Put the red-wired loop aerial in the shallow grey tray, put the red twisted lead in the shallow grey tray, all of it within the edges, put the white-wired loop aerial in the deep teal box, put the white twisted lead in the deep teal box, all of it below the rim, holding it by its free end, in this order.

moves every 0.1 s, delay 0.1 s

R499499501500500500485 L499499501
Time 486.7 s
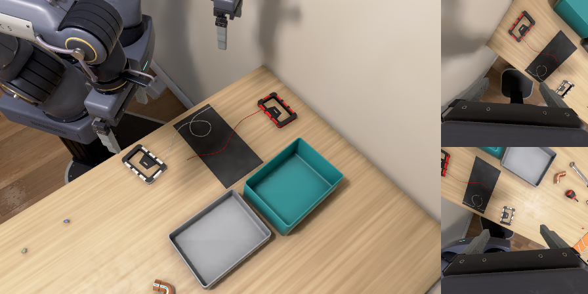C560 R455644346500600500468500405110e380573362 L505655423500600500468500405110e458575482

R504502504500501500500 L496499506
R512507510500503500500 L492499515
R522514517500505500500 L487500527
R531520524500506500500 L481500539
R536523527500508500500 L477499546
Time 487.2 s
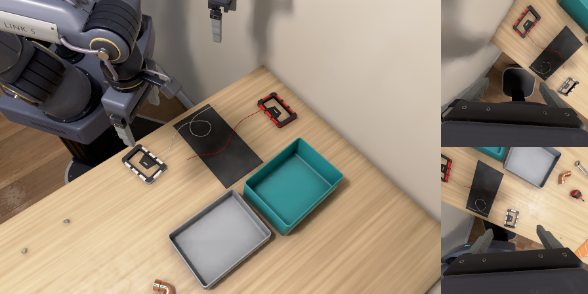C560 R465650352499600500462500407095e389573357 L500655434500600500468500405110e452573491

R539523529500509499500 L476499548
R540525530500509499500 L476500547
R541525530500508499500 L477500545
R541525529500508499500 L481499537
R540525529500509499500 L486499526
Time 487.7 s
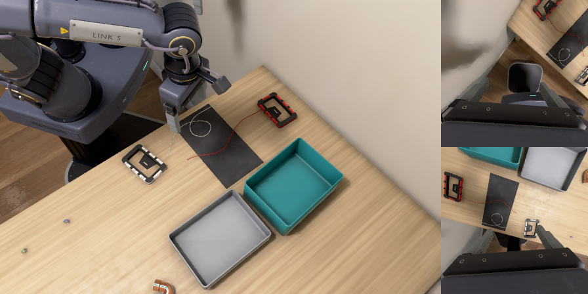C560 R484663366499600500449500414095e409577351 L489656456500600500468500405110e438572507

R541526528500509499500 L492499515
R540525528500509499500
R540525528500509499500
R540524529500509499500 L499500500
R541525529500509499500 L498500500
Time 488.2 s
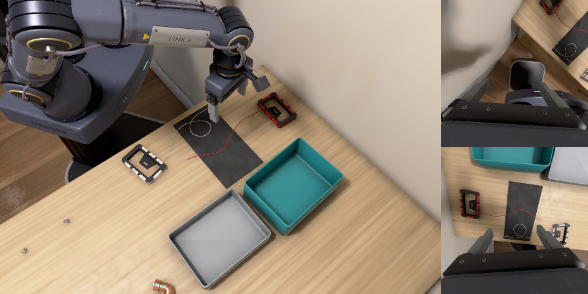C560 R509678384499600500434500425095e441589358 L486655461500600500468500405110e432573512

R540525528500508499500
R541525528500508499500
R540524528500509499500e538535525
R540524528500509500500
R537523526500508499500
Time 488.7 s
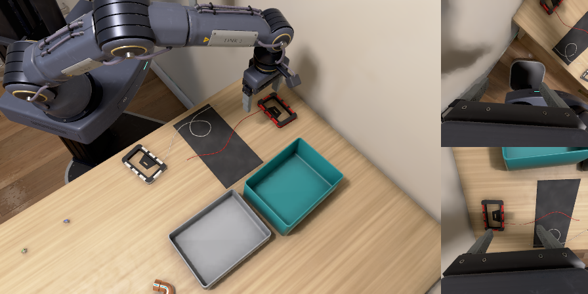C560 R531692399499600500422499437095e463607372 L486656461500600500468500405110e431574512

R531519521500507499500
R521512514500505499500
R512506508
R504502502
hold
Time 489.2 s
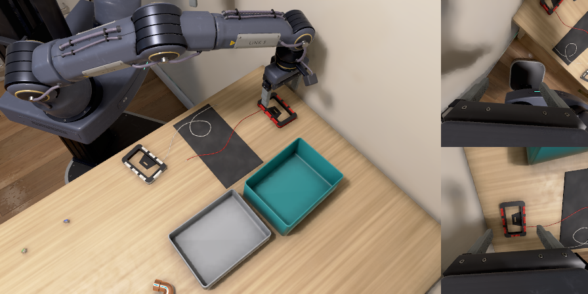C560 R541699407499600500418499443095e470618381 L486656461500600500468500405110e431574512

hold
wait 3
R498498499 L498498499
hold
R499498500
hold
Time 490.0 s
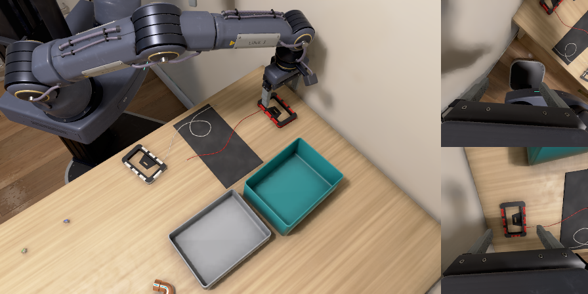C560 R541698406500600500418500443095e470618381 L486655461500600500468500405110e431574512

R499499500
R499501499
R499510499
R499521499
R499529499
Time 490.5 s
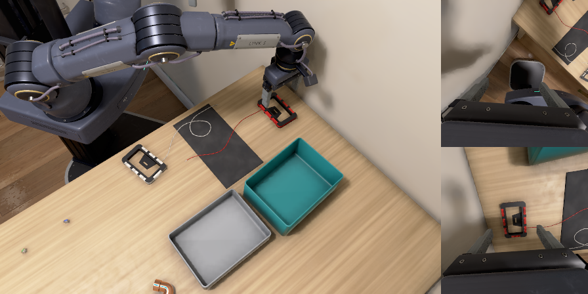C560 R541701406500600500418500443095e471620381 L486655461500600500468500405110e431574512

R499531499
R499527499
R499519500
R499509500
hold
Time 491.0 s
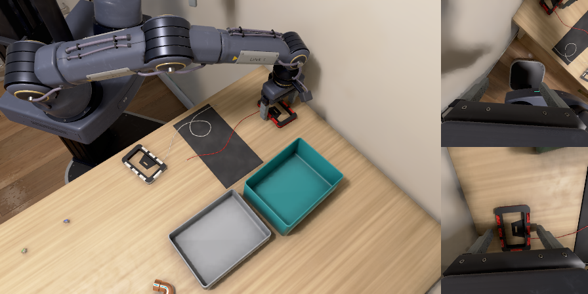C560 R541715406500600500418500443095e473626381 L486655461500600500468500405110e431574512

hold
R499499500500500500460
R499499500500500500460
R499499500500500500460
hold
R498500500500500500460
R498500500500500500460
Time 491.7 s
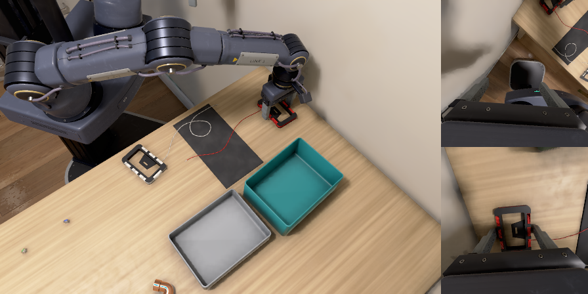C560 R542715406500600500418500443074e474626381 L486655461500600500468500405110e431574512

R499500500500500500490
R499500500500500500490
R499500500500500500490
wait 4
R499489499
R498477498
R496462495500501499500
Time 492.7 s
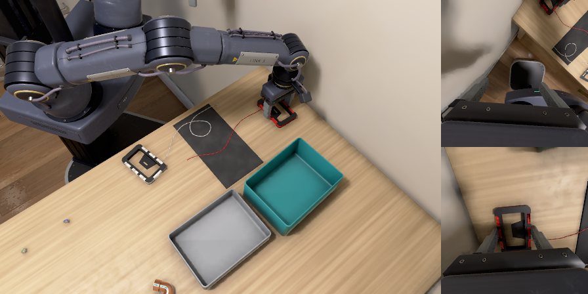C560 R541712406500600500418500443069e473624381 L486655461500600500468500405110e431574512

R494453491
R492446487500501500500e487473487
R491447486500502501500
R490446483
R488449482500501500500
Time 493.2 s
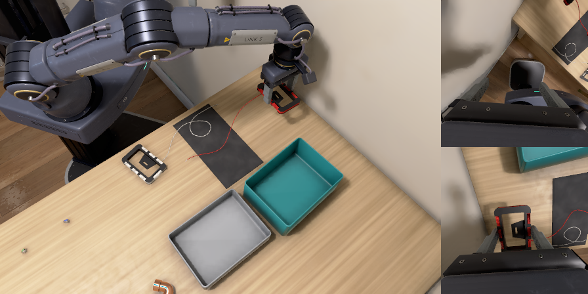C560 R538686400500600500416500445069e465608375 L486655461500600500468500405110e431574512

R485452476500502500500
R482457469
R478466463500502501500
R475472457500502500500
R473481454500502500500
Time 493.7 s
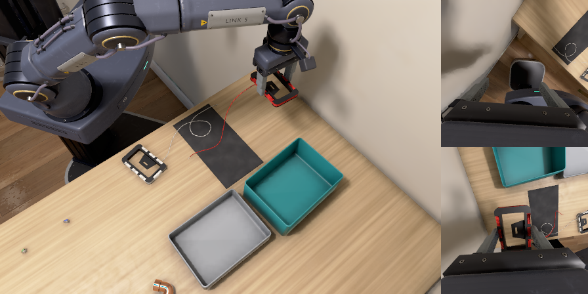C560 R529664384500600500415500448069e451595365 L486655461500600500468500405110e431574512

R472488452500502500500
R472493452500502501500e472489474
R472494452500502501500e473491476
R471494451e472491479
R471494452500502500500e472492482
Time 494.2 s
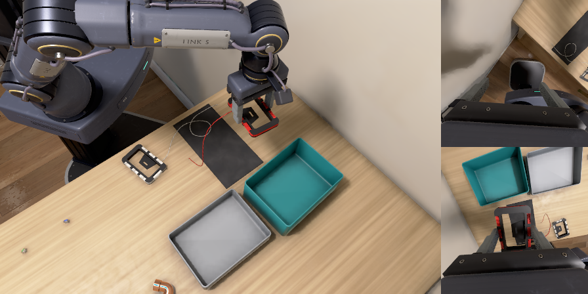C560 R514658358500600500413500451069e435588352 L486655461500600500468500405110e432573512

R472494452
R472494452500501500500
R471494451500502500500
R472494453
R471494452499502501500
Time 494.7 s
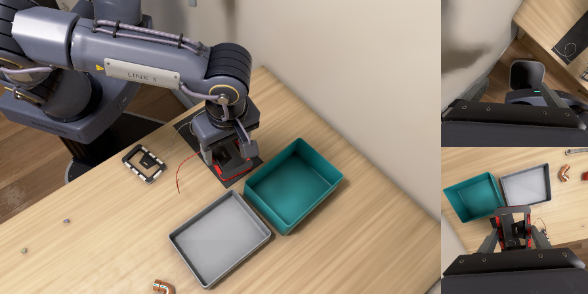C560 R499656332501600500412501453069e421585345 L486655461500600500468500405110e432573512

R472495453
R473499453500502500500
R476507456
R490526474
R505543492499501500500
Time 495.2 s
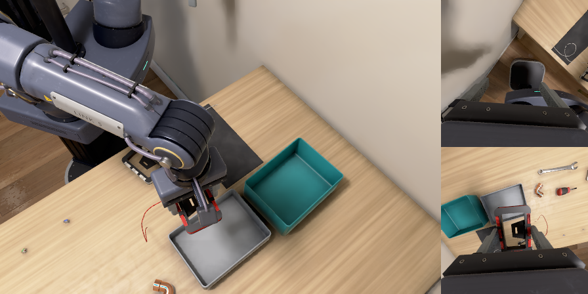C560 R486657307500600500410500456069e417586340 L486655461500600500468500405110e432573512

R515550505
R520549511e522519489
R524547513
R526546514
R526544514
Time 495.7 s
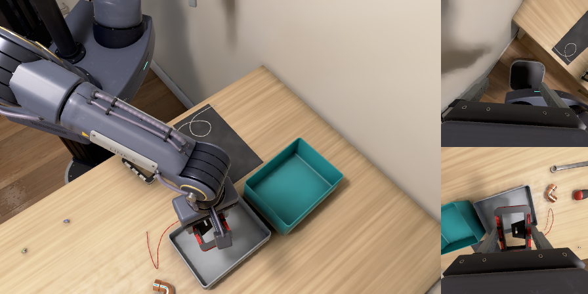C560 R496684310500600500410500456069e430597335 L486655461500600500468500405110e431574512

R523539512
R517531510
R512520507
R505509504
hold
